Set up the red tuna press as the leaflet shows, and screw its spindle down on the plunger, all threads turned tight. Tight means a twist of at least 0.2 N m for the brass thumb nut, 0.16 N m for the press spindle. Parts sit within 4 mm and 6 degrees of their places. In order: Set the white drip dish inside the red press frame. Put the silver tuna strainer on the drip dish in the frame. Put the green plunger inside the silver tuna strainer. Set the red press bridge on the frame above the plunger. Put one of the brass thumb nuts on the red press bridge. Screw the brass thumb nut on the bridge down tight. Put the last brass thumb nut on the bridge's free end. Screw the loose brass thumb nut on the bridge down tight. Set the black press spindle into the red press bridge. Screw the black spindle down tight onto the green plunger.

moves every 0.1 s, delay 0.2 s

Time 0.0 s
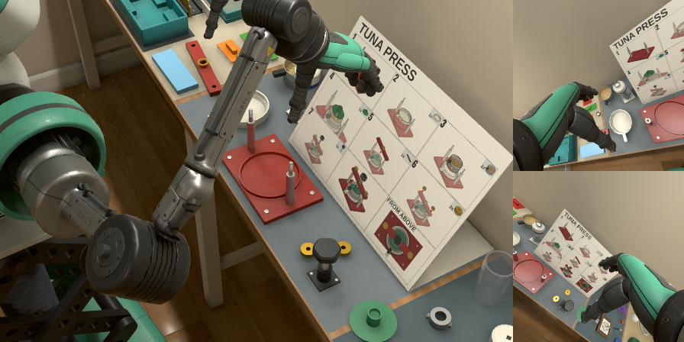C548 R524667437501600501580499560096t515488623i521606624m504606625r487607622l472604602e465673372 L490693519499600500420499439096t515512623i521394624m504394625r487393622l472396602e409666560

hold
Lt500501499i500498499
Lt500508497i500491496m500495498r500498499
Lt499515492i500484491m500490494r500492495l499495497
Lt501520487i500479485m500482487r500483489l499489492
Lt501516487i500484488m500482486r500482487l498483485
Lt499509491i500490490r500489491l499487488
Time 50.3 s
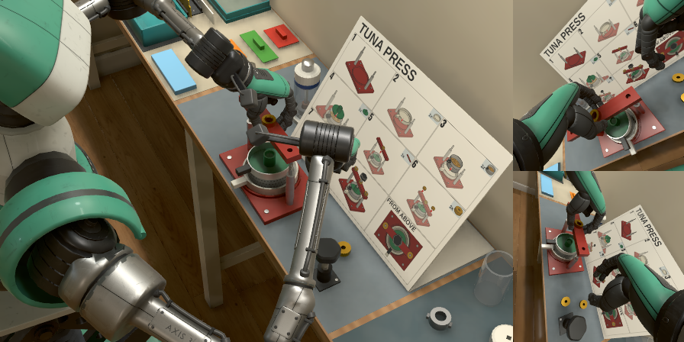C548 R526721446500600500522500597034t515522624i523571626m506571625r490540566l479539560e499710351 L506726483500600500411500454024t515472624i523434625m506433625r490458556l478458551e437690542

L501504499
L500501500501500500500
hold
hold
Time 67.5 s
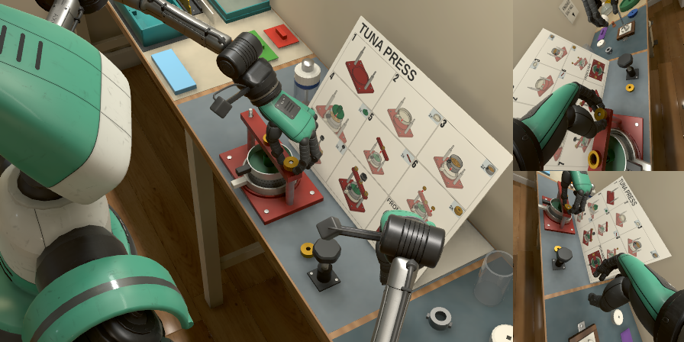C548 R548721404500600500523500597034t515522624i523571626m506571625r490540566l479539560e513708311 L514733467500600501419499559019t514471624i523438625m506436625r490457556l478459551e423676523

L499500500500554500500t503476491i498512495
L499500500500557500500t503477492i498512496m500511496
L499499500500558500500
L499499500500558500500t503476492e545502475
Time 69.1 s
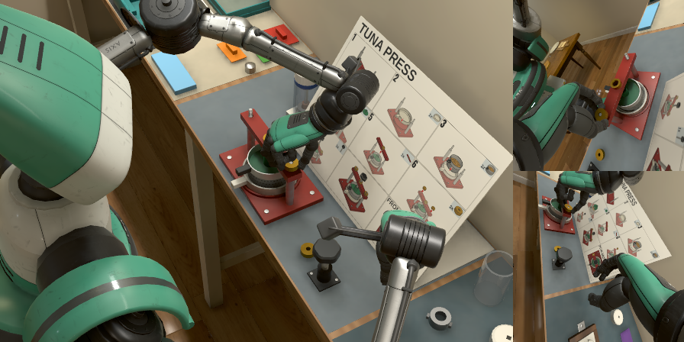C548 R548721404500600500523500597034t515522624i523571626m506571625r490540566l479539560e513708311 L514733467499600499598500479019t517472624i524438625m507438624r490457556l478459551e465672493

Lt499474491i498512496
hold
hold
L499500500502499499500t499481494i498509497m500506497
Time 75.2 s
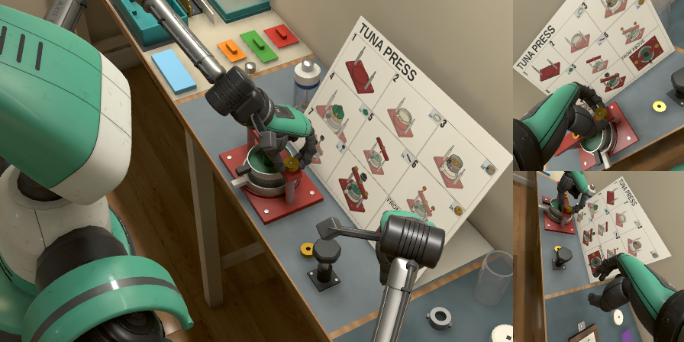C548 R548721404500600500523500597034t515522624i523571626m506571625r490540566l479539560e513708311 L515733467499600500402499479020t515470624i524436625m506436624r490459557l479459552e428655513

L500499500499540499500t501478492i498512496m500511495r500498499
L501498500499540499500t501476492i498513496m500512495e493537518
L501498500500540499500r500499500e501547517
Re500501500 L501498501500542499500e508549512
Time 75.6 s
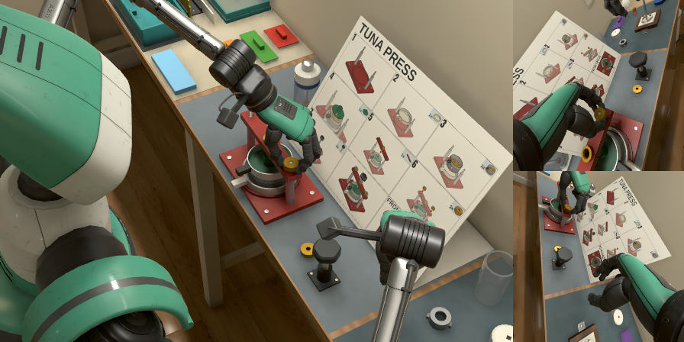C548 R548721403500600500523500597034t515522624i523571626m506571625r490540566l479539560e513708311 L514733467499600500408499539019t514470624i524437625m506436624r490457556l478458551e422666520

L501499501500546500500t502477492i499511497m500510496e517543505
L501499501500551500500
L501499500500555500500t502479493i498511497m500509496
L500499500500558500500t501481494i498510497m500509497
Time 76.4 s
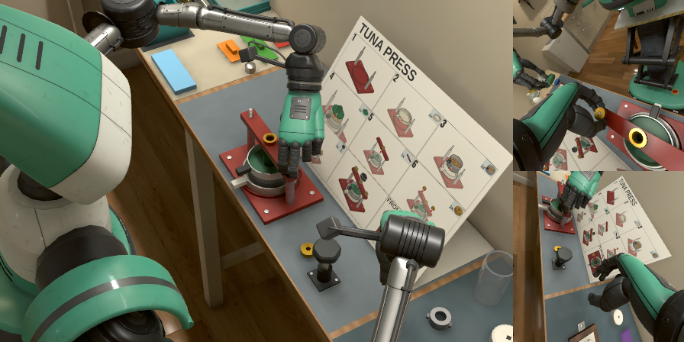C548 R548721404500600500523500597034t515522624i523571626m506571625r490540566l479539560e513708311 L515734467501600499536500593020t514470624i524436625m507435625r490457556l478458551e448687514

L500499499502560500500e535485464
L500499499502560500500e527469464
L500499499503560500500t502480494i499510498m499509497e519465467
L499499500503556500500t502478493i499511497m499510496e513470473
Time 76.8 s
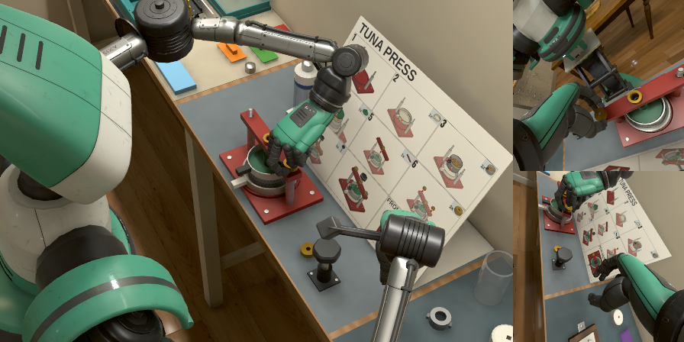C548 R548721404500600500523500597034t515522624i523571626m506571625r490540566l479539560e513708311 L515734467501600498595500532020t515471624i524436625m507436625r490457556l478458551e462681499

L499499500502536501500
L499499500501514501500t501479493i498510497m500508497
L499499501501503500500t500480494i498509497m500507497
Lt500481494
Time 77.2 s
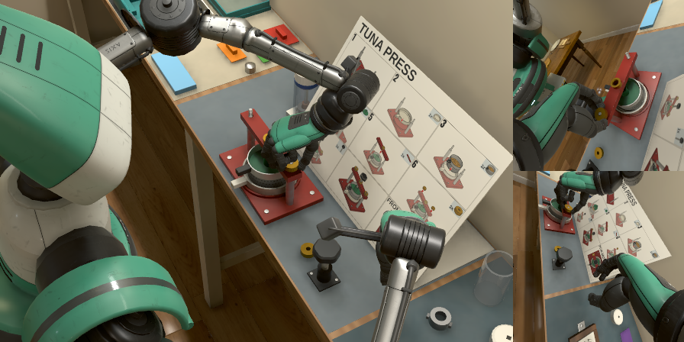C548 R548721403500600500523500597034t515522624i523571626m506571625r490540566l479539560e513708311 L515734467499600499598500480019t515471624i524437625m506437625r490457556l478458551e465673493

Lt500486496i499506498m500505498
L499499500501499500500t501495499i500502500m500502500
L499499500501498500500t501500500i500499500m500499500
L500499500500497500500t501501500i500499500e500498499
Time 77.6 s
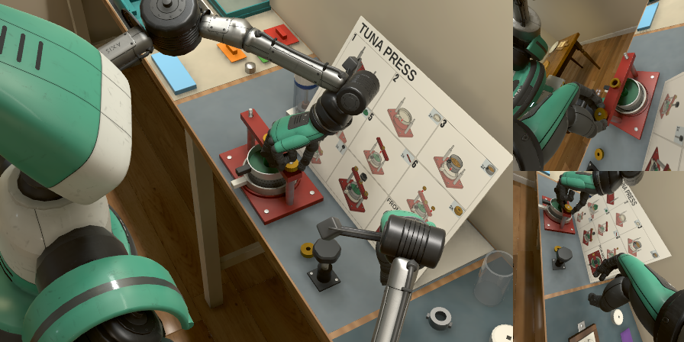C548 R548721403500600500523500597034t515522624i523571626m506571625r490540566l479539560e513708311 L515733467500600499598500480021t515472624i524436625m506436625r490457556l478458551e465673493

L500499500500492500500t501501500i500498500m500498500e499498500
L500500500500472500500t500502500i500497500m500498500
L500500501500452500500t500504500i500496500m500496500e491506515
L499500502500443500500m500497500e483503523
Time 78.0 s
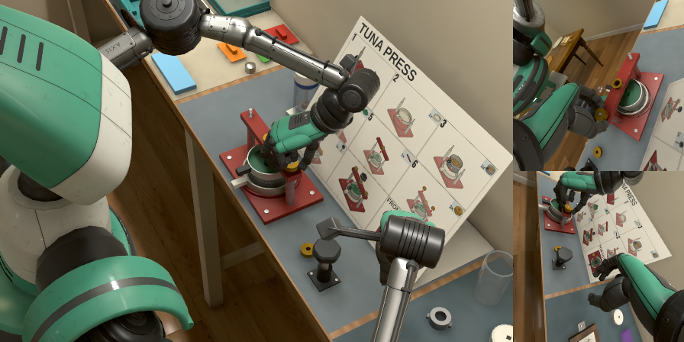C548 R548721403500600500523500597034t515522624i523571626m506571625r490540566l479539560e513708311 L515733467500600500600500499025t515474625i524434625m506434625r490457556l478458551e465674493

L499499501500441499500t500502500i500498500r500502502l500501502
L499499500499440500500m500499500r500501503l500501503e469499533
L500499500499440500500i499499500r500502507l501503504e461503536
L500499500499440499500m500499500r500500504l501501505
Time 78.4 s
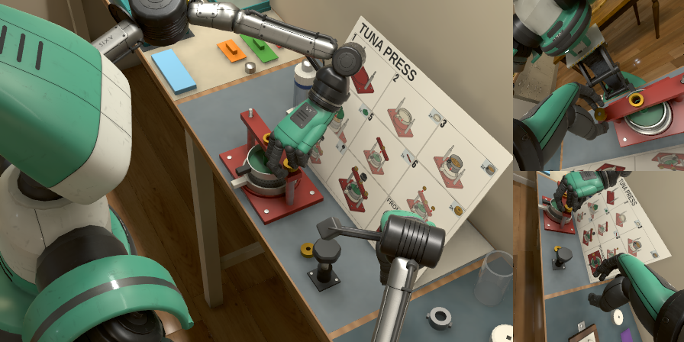C548 R548721404500600500523500597034t515522624i523571626m506571625r490540566l479539560e513708311 L515734467500600501567500575031t515477625i524431625m506431625r490458558l478459553e456674505

L499499500499440499500r500500502e452496532
L499498501499440499500r500500502l500500503e450485523
L499499500499441499500
L499500499499445499500r500500502l500500502e462478507
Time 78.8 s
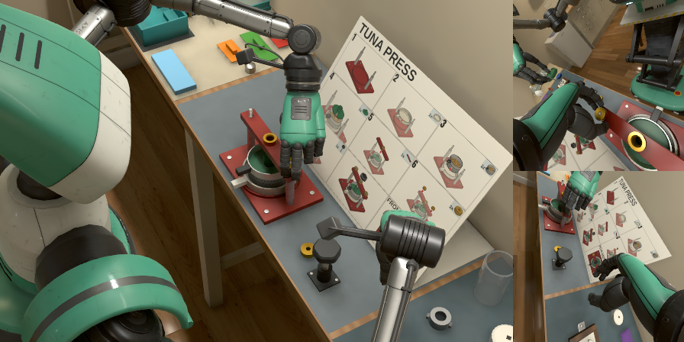C548 R548721404500600500523500597034t515522624i523571626m506571625r490540566l479539560e513708311 L515733468499600501485499599032t515477625i523430625m506430625r490459563l479461558e437672517

L500499499499450499500r500500502
L499499499499457499500e481463489
L499499499500465499500r500501501
L500499499500470500500r500501501
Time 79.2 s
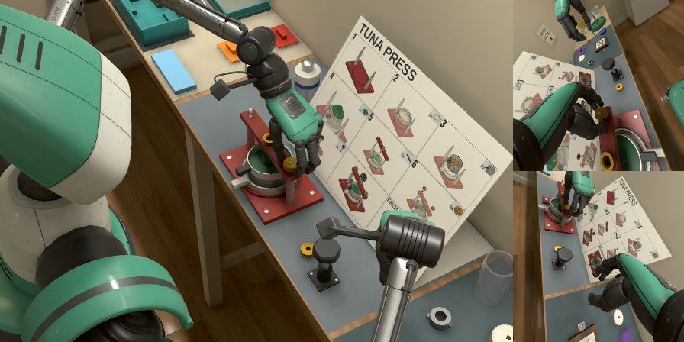C548 R548721404500600500523500597034t515522624i523571626m506571625r490540566l479539560e513708311 L515734467499600500422500562032t515477625i523430625m506430625r490459565l478461559e424660517

L500500500500472500500
L499500500500472500500e504464469
L499499500500471500500e504478478
L499500500500470500500e506492489
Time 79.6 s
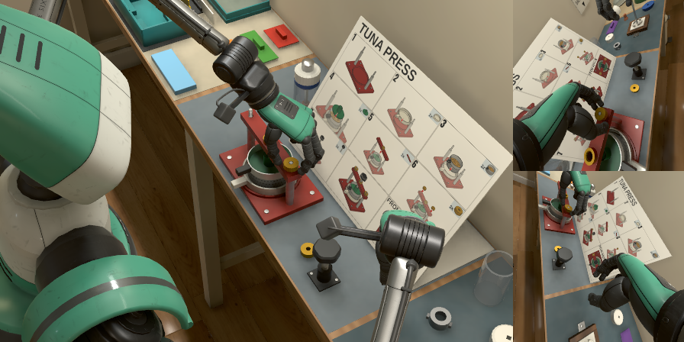C548 R548721403500600500523500597034t515522624i523571626m506571625r490540566l479539560e513708311 L514733467500600500403500525032t515477625i523430625m506430625r490460566l478461559e424643505

L500500500500470500500e508502498
L501500500499465500500e514511505
L501500500499454500500e526520507
L501499500500444500500e539521499
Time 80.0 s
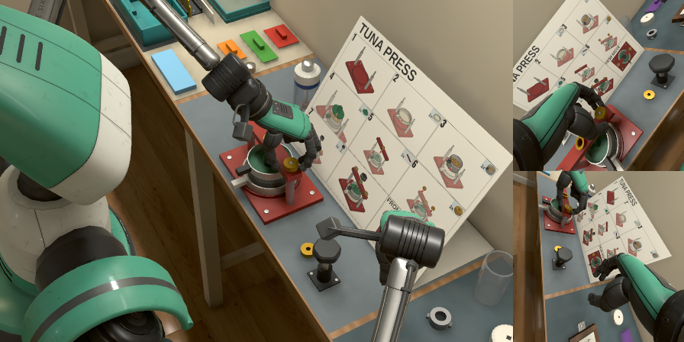C548 R548721404500600500523500597034t515522624i523571626m506571625r490540566l479539560e513708311 L514734467500600500402500478032t515477625i523430625m506430625r490460566l478461559e428643504

L501499500500440500500
L500500499500440501500
L500500499500441501500e541500463
L500500499500441501500
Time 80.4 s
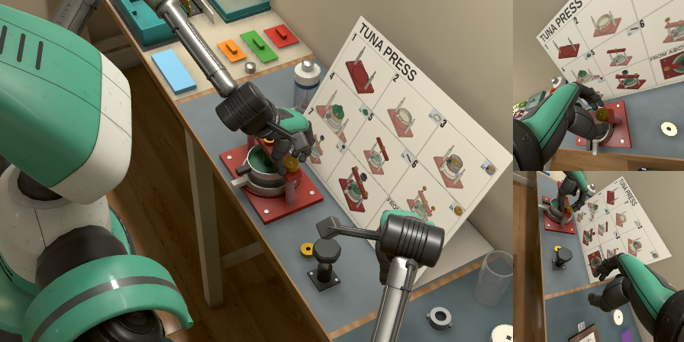C548 R548721404500600500523500597034t515522624i523571626m506571625r490540566l479539560e513708311 L515733468500600499451500413032t515477625i523430625m506430625r490460566l478461559e444648498

L499500499500440500500e535520479
L499501499499440501500
L500501500499440501500e524519484
L500500500499450500500
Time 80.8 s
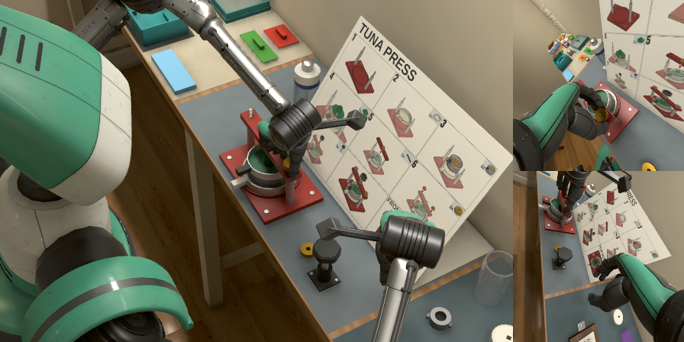C548 R548721403500600500523500597034t515522624i523571626m506571625r490540566l479539560e513708311 L514733467500600500536500407032t515477625i523430625m506430625r490460566l478461559e459654488

L500500499500472500500
hold
hold
hold
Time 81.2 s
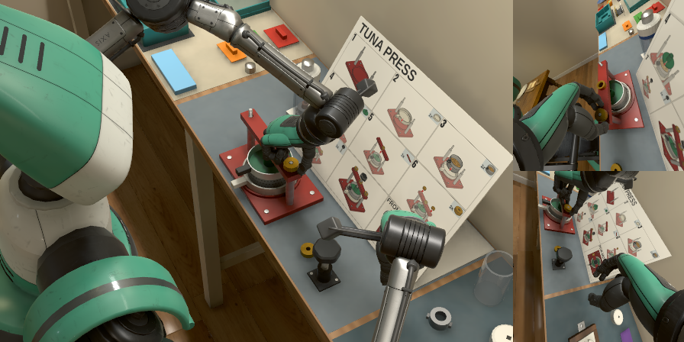C548 R548721403500600500523500597034t515522624i523571626m506571625r490540566l479539560e513708311 L515733467500600500575500433032t515477625i523430625m506430625r490460566l478461559e463658485

Lt500495500i500504500m500504500
Lt500494500i500505500
L500500500500501500500t500494500i500505500m500504500
Lt500499500i500502500
L499499500500503500500t501491498i500503499m500503499r500500499l501500499
